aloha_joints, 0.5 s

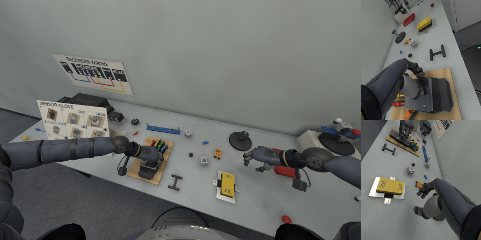R joints 60 97 -94 127 92 -28 -31, 340 -329 143, 0 0 -100, 64 77 -1, 30, tips 15 24 125, 24 70 125, 7 70 125, -10 40 66, -21 39 60. L joints 68 57 -106 114 81 -31 -30, 381 141 67, 0 1 -100, -14 99 1, 32, tips 15 -24 124, 24 -70 125, 6 -70 125, -10 -40 66, -22 -39 60. Torso joints 801. Base. Head 0 48. Camera 129 0 690, 67 0 -74, 0 -100 0
[1.184, 0.989, -1.846, 1.997, 1.421, -0.547, -0.519, 0.33, 0.015, -0.024, 0.124, 0.024, -0.070, 0.125, 0.006, -0.070, 0.125, -0.010, -0.040, 0.066, -0.022, -0.039, 0.060, 1.053, 1.696, -1.632, 2.217, 1.602, -0.483, -0.534, 0.31, 0.015, 0.024, 0.125, 0.024, 0.070, 0.125, 0.007, 0.070, 0.125, -0.010, 0.040, 0.066, -0.021, 0.039, 0.060, 0.801, 0.000, 0.000, 0.000, 0.000, 0.836]

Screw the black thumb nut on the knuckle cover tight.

[0.674, 1.015, -1.387, 2.216, 0.422, -0.867, 0.745, 0.33, 0.015, -0.024, 0.124, 0.024, -0.070, 0.126, 0.006, -0.070, 0.125, -0.010, -0.040, 0.065, -0.022, -0.039, 0.060, 1.055, 1.697, -1.629, 2.217, 1.607, -0.488, -0.536, 0.32, 0.015, 0.024, 0.125, 0.024, 0.069, 0.125, 0.007, 0.070, 0.125, -0.010, 0.040, 0.065, -0.022, 0.040, 0.059, 0.799, 0.000, 0.000, 0.000, -0.001, 0.835]
